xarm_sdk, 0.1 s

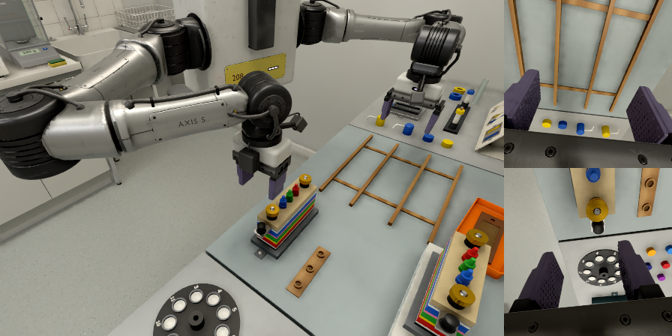R 398 -216 1051, 1 0 -100, 95 31 0, 60. L 442 202 1079, 0 0 -100, -97 -25 0, 94. Base. Camera 733 -476 1418, -64 46 -62, 58 81 0
right.set_servo_cartesian([398.1, -216.1, 1051.4, 179.7, 0.3, 107.8])
right.set_gripper_position(546)
left.set_servo_cartesian([441.8, 201.6, 1078.6, 179.8, 0.0, -75.3])
left.set_gripper_position(848)
base.move(0.0, 0.0, 0.0)

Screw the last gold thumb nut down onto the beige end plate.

right.set_servo_cartesian([384.9, -250.7, 1072.2, 180.2, 0.6, 107.8])
right.set_gripper_position(668)
left.set_servo_cartesian([441.4, 201.4, 1078.4, 179.8, 0.1, -75.3])
base.move(-0.1, 0.0, 0.0)
